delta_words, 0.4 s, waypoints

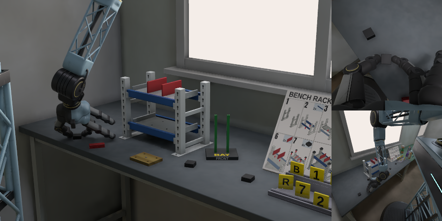R -326 581 1775, -5 79 62, 100 -1 9, 28, tips 0 -28 176, 30 125 157, 0 23 178, -30 124 157. Camera 604, 0 27 96, 100 1 0

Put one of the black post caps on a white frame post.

R right 2 up 6 tipaway 0 close 26t500522492i500488509m500471487r500490508
